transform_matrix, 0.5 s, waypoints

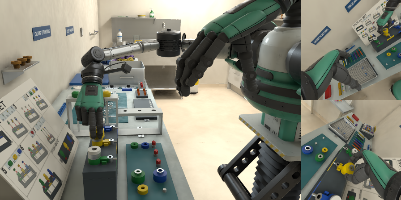R 552 -17 162, 2 0 -100, -2 100 0, 34, tips 15 21 124, 24 69 125, 7 70 125, -10 43 56, -22 42 51. L 324 276 378, 0 0 -100, -100 0 0, 96, tips 15 12 123, 21 -106 124, 4 -106 125, -13 -107 122, -28 -104 102. Base. Camera 476 653 483, -11 -94 -32, -99 11 2
right matrix: -0.999 -0.024 0.022 0.552 -0.024 1.000 0.003 -0.017 -0.022 0.002 -1.000 0.162; gripper: 0.034; thumb: 0.015 0.021 0.124; index: 0.024 0.069 0.125; middle: 0.007 0.070 0.125; ring: -0.010 0.043 0.056; little: -0.022 0.042 0.051
left matrix: 0.001 -1.000 -0.003 0.324 -1.000 -0.001 -0.002 0.276 0.002 0.003 -1.000 0.378; gripper: 0.096; thumb: 0.015 0.012 0.123; index: 0.021 -0.106 0.124; middle: 0.004 -0.106 0.125; ring: -0.013 -0.107 0.122; little: -0.028 -0.104 0.102
base: 0.000 0.000 0.000

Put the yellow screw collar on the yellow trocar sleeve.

right matrix: -0.971 0.240 0.010 0.552 0.240 0.971 0.001 -0.019 -0.009 0.003 -1.000 0.160; gripper: 0.019; thumb: 0.018 0.049 0.116; index: 0.022 0.055 0.121; middle: 0.006 0.057 0.120; ring: -0.010 0.044 0.056; little: -0.021 0.042 0.051
left matrix: 0.001 -1.000 -0.003 0.324 -1.000 -0.001 -0.001 0.275 0.001 0.003 -1.000 0.378
